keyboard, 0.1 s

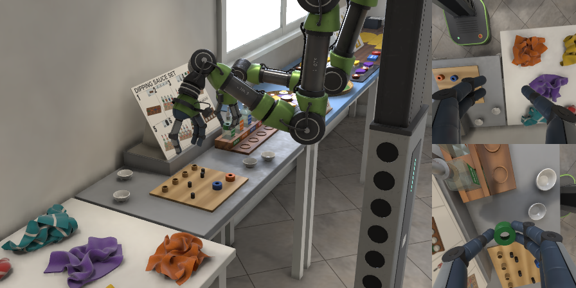R 34 820 2063, 3 100 -3, 78 -4 -62, 27, tips 0 -23 145, 12 20 146, -12 22 147. L -91 656 1496, 0 100 0, -64 0 -77, 59, tips 0 38 145, 12 -38 146, -12 -38 146. Base. Camera 968, -1 40 92, 100 1 0

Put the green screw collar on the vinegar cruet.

R> r14 w22 e1 x15
